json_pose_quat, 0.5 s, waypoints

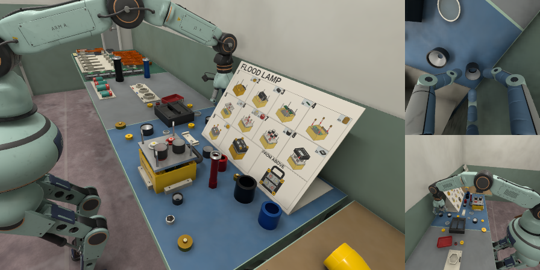R 672 -140 57, 9 -8 -99, 100 -1 9, 46, tips 0 -31 146, 27 15 146, -27 15 147. Base. Camera 124 -820 459, 46 71 -53, 85 -52 5
{"arm": {"position": [0.672, -0.140, 0.057], "rotation": [0.059, 0.710, 0.702, 0.002], "gripper": 0.046, "thumb": [0.000, -0.031, 0.146], "index": [0.027, 0.015, 0.146], "middle": [-0.027, 0.015, 0.147]}, "base": [0.000, 0.000, 0.000]}

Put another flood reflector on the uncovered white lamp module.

{"arm": {"position": [0.670, -0.144, 0.028], "rotation": [0.058, 0.711, 0.701, 0.002]}}
